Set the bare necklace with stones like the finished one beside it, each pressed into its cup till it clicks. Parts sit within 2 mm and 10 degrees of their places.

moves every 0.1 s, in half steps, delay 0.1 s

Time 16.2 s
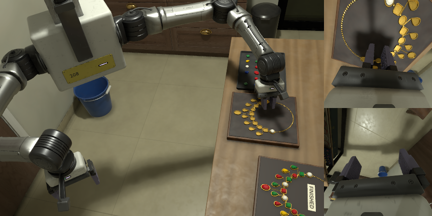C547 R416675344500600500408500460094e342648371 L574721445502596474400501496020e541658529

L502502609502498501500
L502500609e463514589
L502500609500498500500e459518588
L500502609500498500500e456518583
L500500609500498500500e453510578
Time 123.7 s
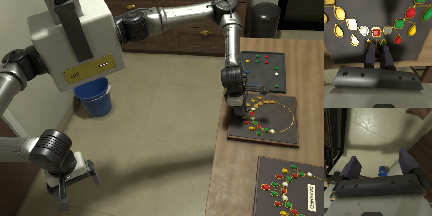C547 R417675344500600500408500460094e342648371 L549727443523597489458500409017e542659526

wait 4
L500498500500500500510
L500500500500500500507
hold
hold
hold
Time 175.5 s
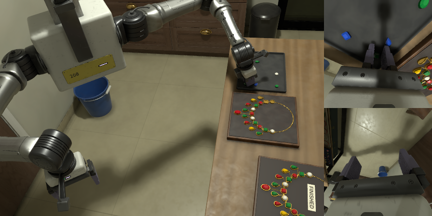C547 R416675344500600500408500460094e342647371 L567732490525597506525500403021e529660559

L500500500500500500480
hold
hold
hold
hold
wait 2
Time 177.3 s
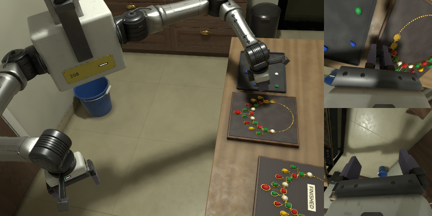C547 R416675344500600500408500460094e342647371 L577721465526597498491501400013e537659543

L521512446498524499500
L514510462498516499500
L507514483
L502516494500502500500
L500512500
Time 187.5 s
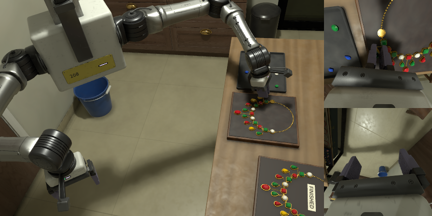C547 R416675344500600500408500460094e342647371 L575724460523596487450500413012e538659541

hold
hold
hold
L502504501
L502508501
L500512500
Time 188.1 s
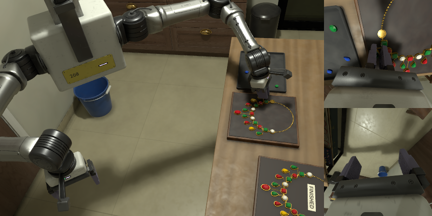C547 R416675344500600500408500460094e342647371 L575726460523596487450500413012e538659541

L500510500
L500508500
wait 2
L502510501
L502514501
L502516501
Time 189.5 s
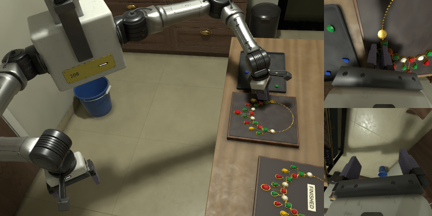C547 R417675344500600500408500460094e342647371 L575727460522597487450500413012e538660540

hold
hold
hold
hold
L502498501502500501510
L502498501502500501509
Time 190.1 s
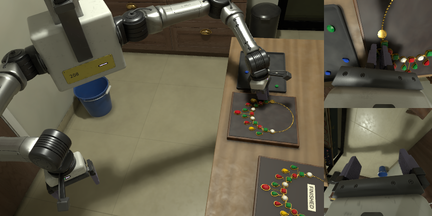C547 R416675344500600500408500460094e342647371 L575727460523596487450500413012e538660540

L502500501500500500500
hold
hold
hold
L498500499
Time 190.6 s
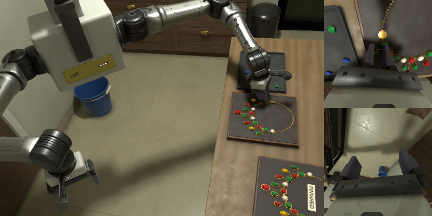C547 R417675344500600500408500460094e342647371 L576727460523596487450500413021e538660540

hold
hold
hold
L500486500
L501472502
L512472516
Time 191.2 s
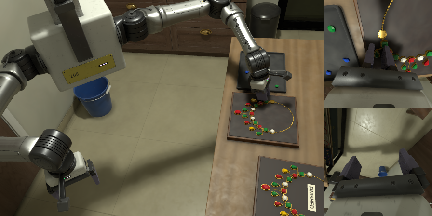C547 R416675344500600500408500460094e342647371 L575726460523597487450500413021e538660540

L525484535
L541492556
L553494573
L557496580
L559498581
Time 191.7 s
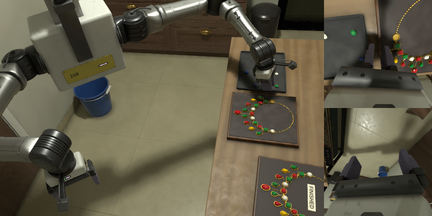C547 R416675344500600500408500460094e342647371 L583722471523597487450500413021e535659547

L559500581e482504530
L558502578e487508523
L551512572
L544522561
L534528546
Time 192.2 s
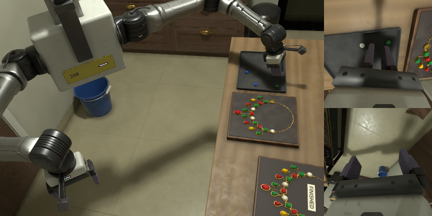C547 R416675344500600500408500460094e342647371 L598722491522597487450500413021e532660555

L524528532
L512524516
L503520505
hold
L501504498
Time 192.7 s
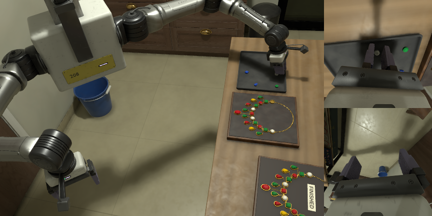C547 R416675344500600500408500460094e342647371 L603729498523597487450500413021e532660554

hold
L500500500
hold
L499508502
L499514502
L498514499
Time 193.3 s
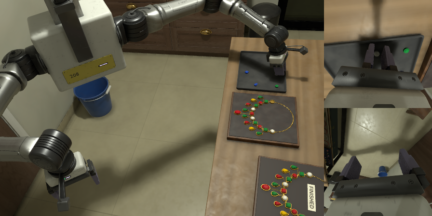C547 R416675344500600500408500460094e342647371 L603730498523597487450500413021e533660554

L498510499
hold
hold
L501500498500500500480
hold
L500500500
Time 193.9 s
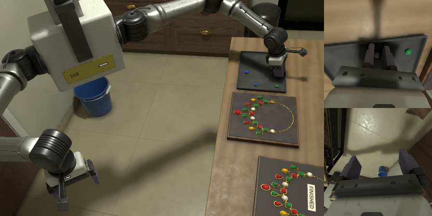C547 R416675344500600500408500460094e342647371 L603732498523597487450500413021e533660553

hold
hold
hold
hold
hold
L500480500
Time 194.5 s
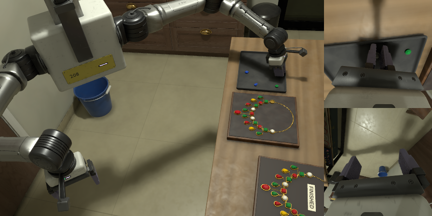C547 R416675344500600500408500460094e342647371 L603732498523597487450500413013e533660553

L499460498
L493452481
L487458460
L477468432
L468478413
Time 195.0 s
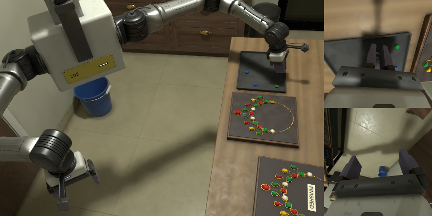C547 R416675344500600500408500460094e342647371 L601723493523597487450500413013e532659554

L465488404
L465496404500498500500
L466500404
L466502406
L469506415
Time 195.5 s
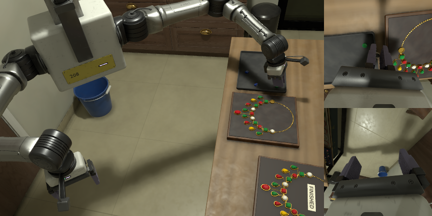C547 R416675344500600500408500460094e342647371 L592720469523597488451500413013e537659543

L472512427
L480512444
L486512462
L493514481e505496483
L497516495
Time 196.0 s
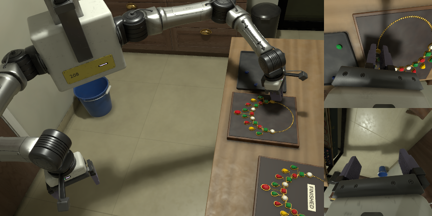C547 R416675344500600500408500460094e342647371 L586723453523597487451500413013e541660531

L500510500
hold
hold
hold
L500504500
L500508500
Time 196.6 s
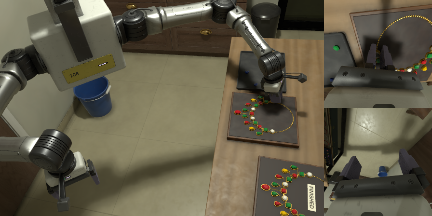C547 R416675344500600500408500460094e342647371 L586725453523597487451500413013e541660530

L500512500
L500512500
hold
hold
hold
L500510500
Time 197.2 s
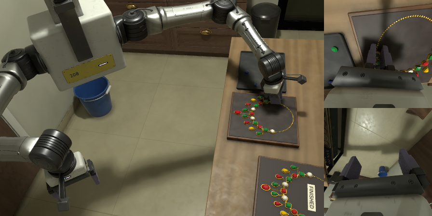C547 R417675344500600500408500460094e342647371 L586727453523597487451500413013e541660529

L500514500
L502516501
L502518501
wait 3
L502506501
L500498500
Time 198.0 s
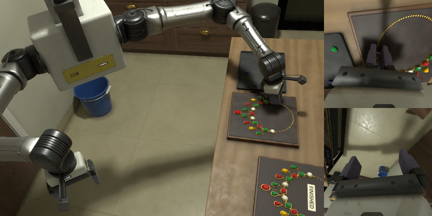C547 R417675344500600500408500460094e342647371 L586727453522597487451500413013e541660529

L500496500
hold
hold
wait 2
L500498500500498500510
L500500500500498500507
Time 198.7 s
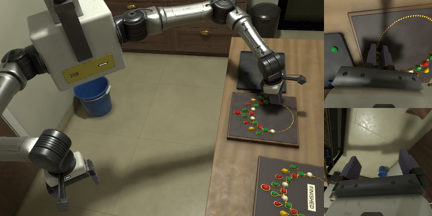C547 R416675344500600500408500460094e342647371 L586727453523596487451500413013e541660529

hold
hold
hold
hold
hold
L500484500
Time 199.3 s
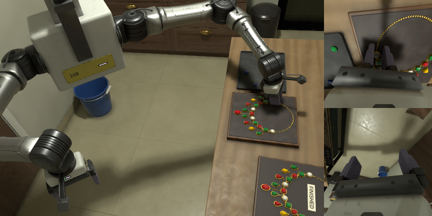C547 R416675344500600500408500460094e342647371 L586727453523596487452500412020e541660529

L497470503500500500540
L484462512500500500540
L467462526499500502540
L449454537499500502540
L438446546500500500540
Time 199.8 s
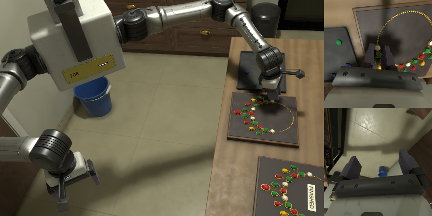C547 R417675344500600500408500460094e342647371 L583720455523597487452500412025e540659535

L430446550502500501540e474502572
L430446550502500501540e471506568
L431448548500500500540e468508563
L431450548500500500534e469506562
L430456550e468510557
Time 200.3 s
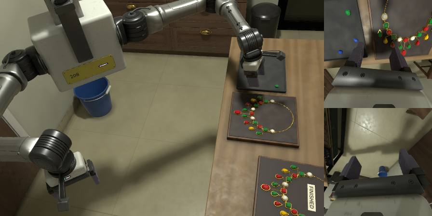C547 R416675344500600500408500460094e342648371 L566706468523596487452500412070e533659552

L430458550
L434462547
L439466542
L455476532
L470484522
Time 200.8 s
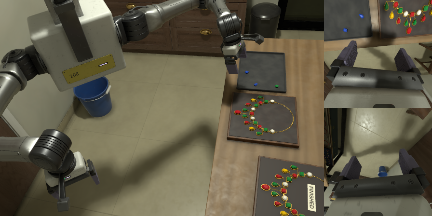C547 R416675344500600500408500460094e342647371 L549695480523596487452500412094e525661566

L484492510
hold
L500500500
hold
hold
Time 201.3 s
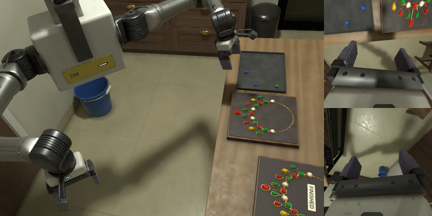C547 R416675344500600500408500460094e342647371 L545693483523597488452500412094e523662569

hold
hold
hold
hold
hold
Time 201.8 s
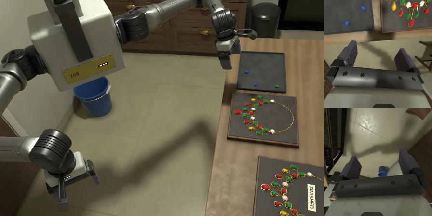C547 R416675344500600500408500460094e342647371 L545693483523597488452500412094e523662569

done
